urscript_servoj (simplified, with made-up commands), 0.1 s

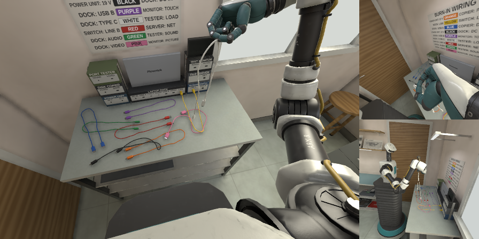R joints 58 40 102 114 -107 43, 426 -203 1316, -51 63 -58, 78 63 0, 0, tips 17 39 107, 20 48 107, 7 44 63, -10 43 56, -22 42 51. Torso joints 396. Base. Head -13 52. Camera 77 -30 1490, 58 -13 -80, -22 -98 0
servoj([1.0158, 0.6908, 1.7779, 1.9936, -1.8635, 0.7487])
rq_move(255)
set_thumb([0.017, 0.039, 0.107])
set_index([0.020, 0.048, 0.107])
set_middle([0.007, 0.044, 0.063])
set_ring([-0.010, 0.043, 0.056])
set_little([-0.022, 0.042, 0.051])
set_torso([0.396])
set_base([0.000, 0.000, 0.0000])
set_head([-0.2223, 0.9145])

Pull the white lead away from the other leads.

servoj([1.0149, 0.6945, 1.7678, 1.9944, -1.8641, 0.7398])
rq_move(254)
set_thumb([0.021, 0.060, 0.091])
set_index([0.025, 0.029, 0.091])
set_middle([0.007, 0.045, 0.063])
set_ring([-0.011, 0.044, 0.056])
set_base([-0.001, 0.001, -0.0013])
